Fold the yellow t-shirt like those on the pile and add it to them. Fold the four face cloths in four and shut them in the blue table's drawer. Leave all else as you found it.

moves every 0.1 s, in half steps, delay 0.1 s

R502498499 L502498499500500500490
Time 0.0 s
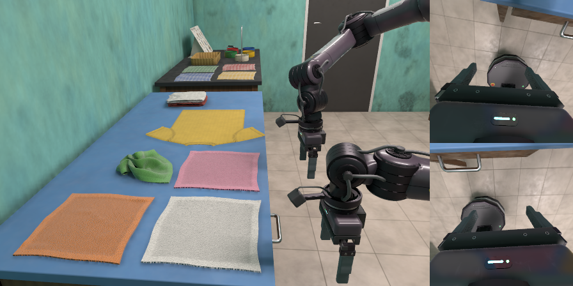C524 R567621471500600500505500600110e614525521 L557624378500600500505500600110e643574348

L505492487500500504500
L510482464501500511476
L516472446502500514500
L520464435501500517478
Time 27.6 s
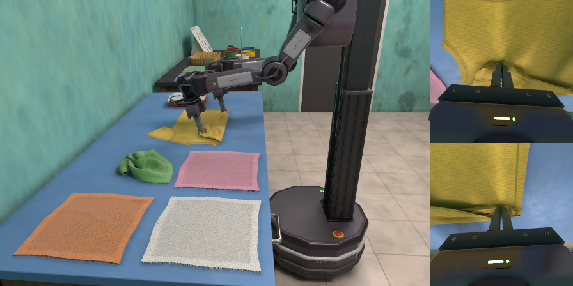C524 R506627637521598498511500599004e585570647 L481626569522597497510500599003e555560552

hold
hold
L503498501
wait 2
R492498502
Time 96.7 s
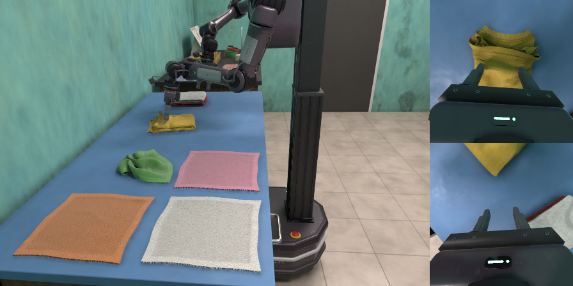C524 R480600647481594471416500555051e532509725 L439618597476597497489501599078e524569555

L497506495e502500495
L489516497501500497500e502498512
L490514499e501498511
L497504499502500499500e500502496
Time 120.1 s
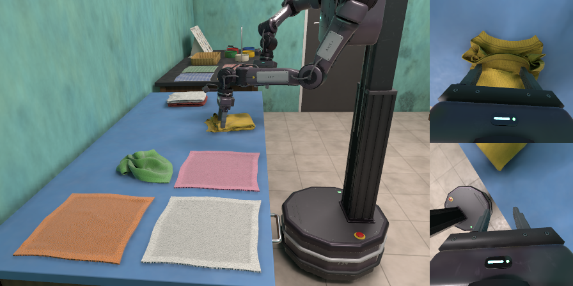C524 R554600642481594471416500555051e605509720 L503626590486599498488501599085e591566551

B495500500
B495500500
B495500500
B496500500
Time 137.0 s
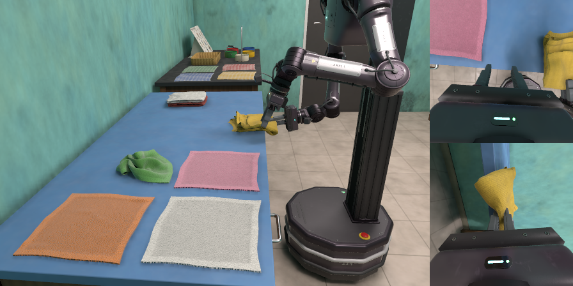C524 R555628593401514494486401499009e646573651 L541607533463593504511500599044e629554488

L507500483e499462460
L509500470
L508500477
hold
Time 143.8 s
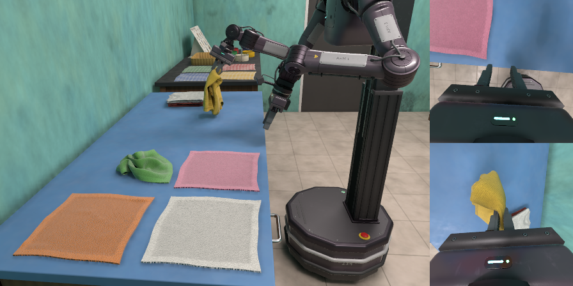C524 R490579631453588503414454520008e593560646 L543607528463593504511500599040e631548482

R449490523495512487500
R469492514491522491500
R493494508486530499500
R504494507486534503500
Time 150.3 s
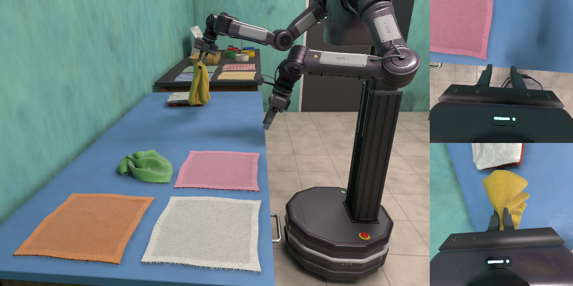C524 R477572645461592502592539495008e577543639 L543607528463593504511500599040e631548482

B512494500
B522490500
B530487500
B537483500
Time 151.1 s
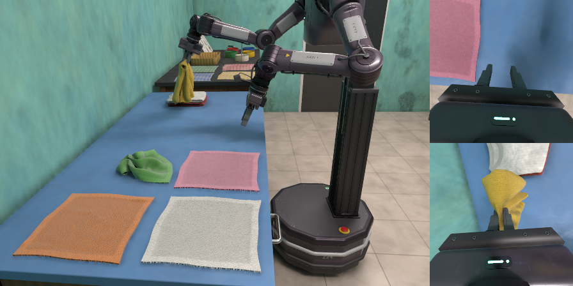C524 R453572658461592502592539495008e550543654 L518607542463593504511500599040e604548498

B547479500
B544480500
B539482500
B533485501
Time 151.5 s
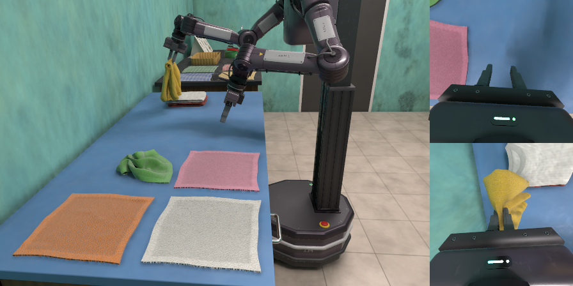C524 R433572670461592502592539495008e531543665 L499607554463593504511500599040e586547508

B525489501
B517492500
B509496500
hold
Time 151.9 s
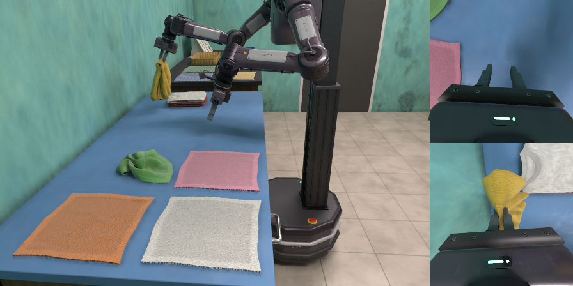C524 R424572675461592502592539495008e524543670 L490607559463593504511500599040e579547512

hold
hold
hold
hold
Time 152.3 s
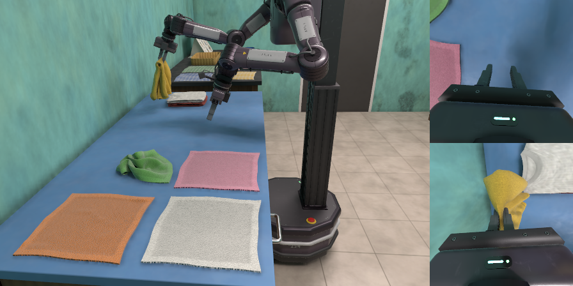C524 R424572674461592502592539495008e523543669 L490607558463593504511500599040e578548512

hold
hold
hold
hold
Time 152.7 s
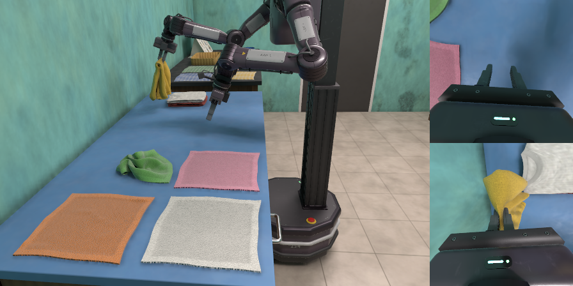C524 R424572675461592502592539495008e523543669 L490607559463593504510500599040e578548512

hold
hold
hold
hold
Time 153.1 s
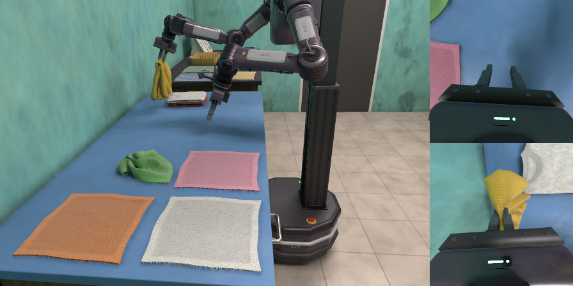C524 R424572675461592502592539495008e523543669 L490607559463593504511500599040e578548512

hold
hold
hold
hold
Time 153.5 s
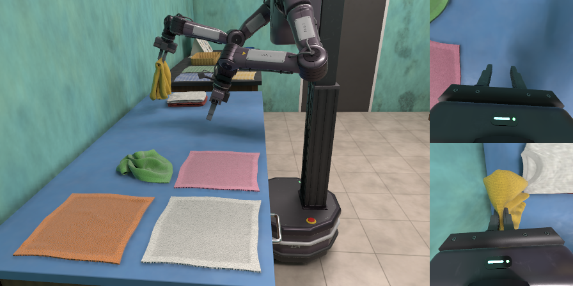C524 R424572675461592502592539495008e523543669 L490607559463593504510500599040e578548512

hold
hold
hold
hold
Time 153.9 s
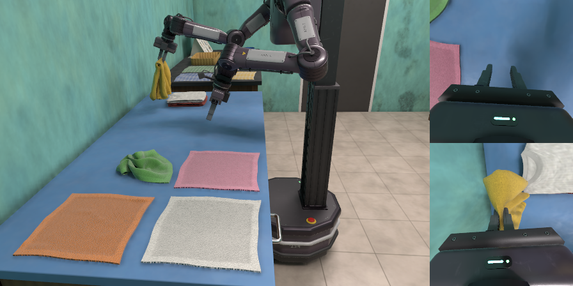C524 R424572675461592502592539495008e523543669 L490607559463593504510500599040e578548512

hold
Re504506507
Re510516519
Re512520523
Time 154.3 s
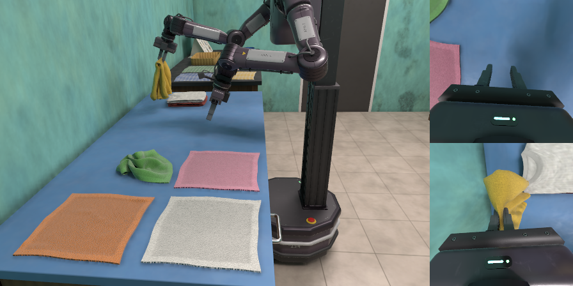C524 R424572674461592502592539495008e525545672 L490607559463593504511500599040e578547512

Re512520518
Re510516515 L503498501
Re511514512
Re511512512
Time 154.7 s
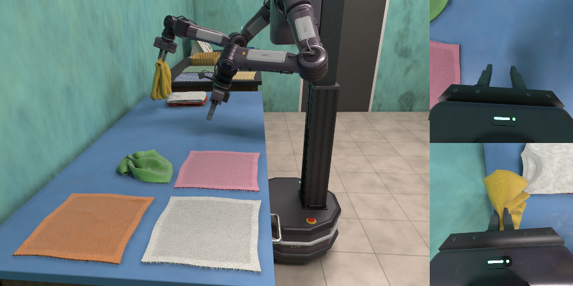C524 R424572675461592502592539495008e528549676 L490607559463593504510500599040e578548512

Re509510509
Re508510507
hold
R503498501e506504506
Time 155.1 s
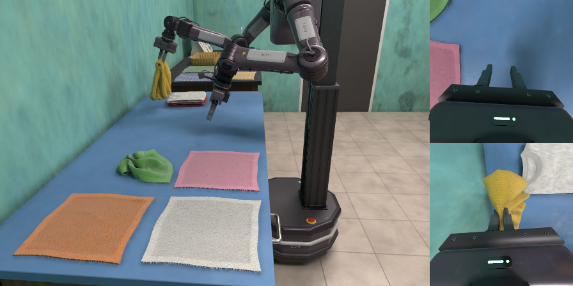C524 R424572675461592502592539495008e530551679 L490607559463593504510500599040e578548512

R498498505e504502507
R488496520500500504500
R474494536499498507500
R467496549498498508500
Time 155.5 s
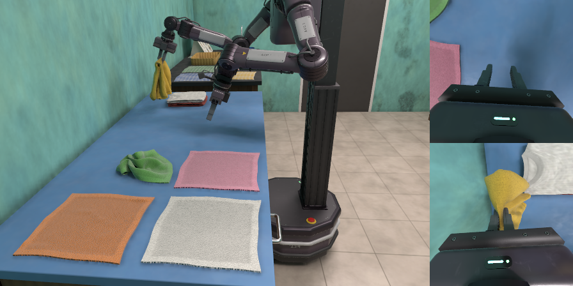C524 R422572677459591502591541496008e529551680 L490607559463593504510500599040e578547512

R464500555498498510500
R466502559501498511500
R473506560501498511500
R481506553500498509500
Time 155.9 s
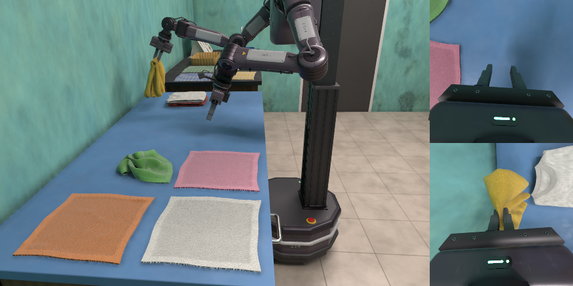C524 R414573689454589501589546497008e526548682 L490607559463593504510500599040e578547512

R489510540499500507500
R502518521500500509500
R514526506502500508500
R518528500502500508500
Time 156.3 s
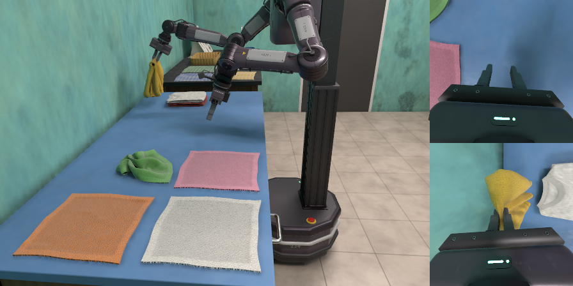C524 R412576696449586501586551498008e529551683 L490607559463593504511500599040e578547512

R518528500500500509500
R519530501499500507500
R519526501499500507500
R525520500500500509500
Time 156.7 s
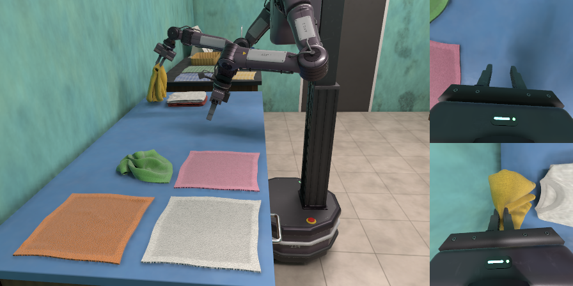C524 R415583696444583501583556498008e535556681 L490607559463593504510500599040e578547512

R531516499500502509500e538528498
R536514499499502507500e538526498
R534514500499500507500e536524495
R533516498499498507500e537524496
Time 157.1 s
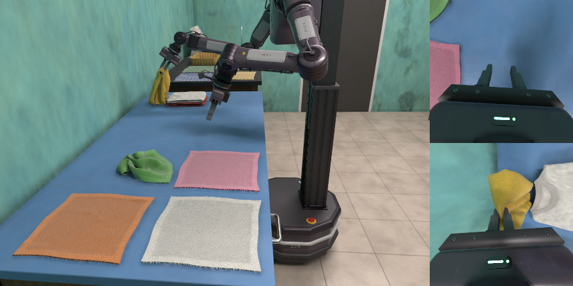C524 R422587696439579502579561498008e544563680 L490607559463593504511500599040e578547512

R534516500499500507500
R534514500500500509500
R533514498500500509500
R534514500501500506500
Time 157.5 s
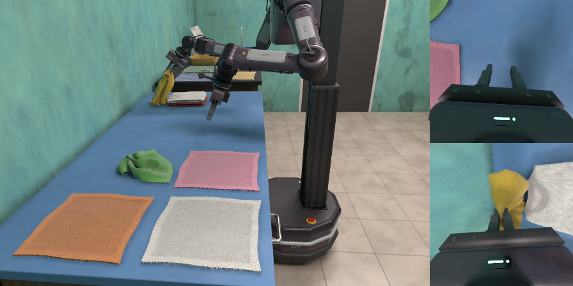C524 R429590695434575501575566498008e554568678 L490607559463593504510500599040e578548512

R530512500500500504500
R516506500
hold
hold
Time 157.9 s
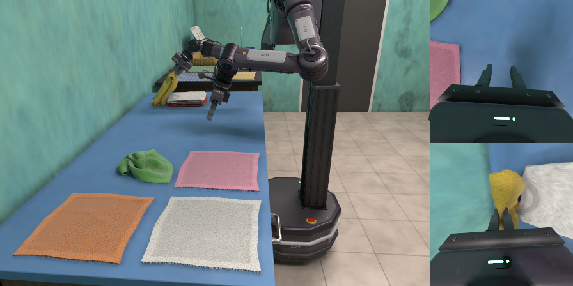C524 R433592695432573502573568498008e558569676 L490607559463593504510500599040e578548512

R503500501
hold
hold
hold
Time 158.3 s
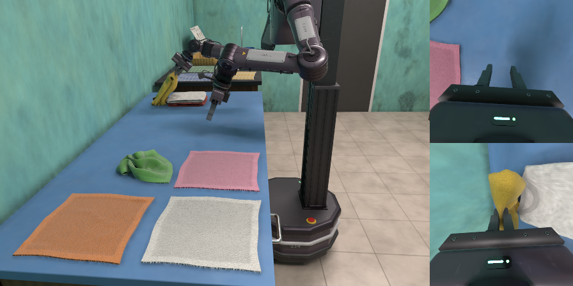C524 R433593695432574502574568498008e558569676 L490607559463593504510500599040e578548512

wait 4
R514504501500500504500
R525510500499500507500
R531512499499500507500
R531510499501500506500
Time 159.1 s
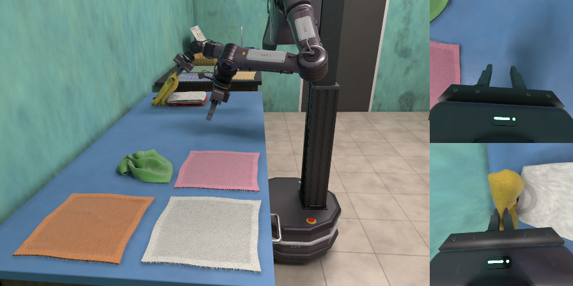C524 R437594695430571501571570498008e564571674 L490607559463593504510500599040e578548512

R531512499501500506500
R530514500499500507500
R530512500499500507500
R531512499499500507500
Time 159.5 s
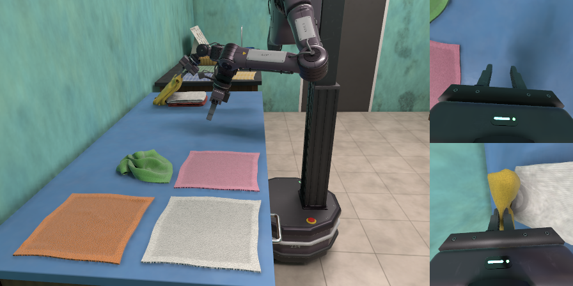C524 R443597694427568502568573498008e572572672 L490607559463593504510500599040e578548512

R531512499499500507500
R530512500499500507500
R530512500501500506500e534502500
R530512500501500506500e539502513
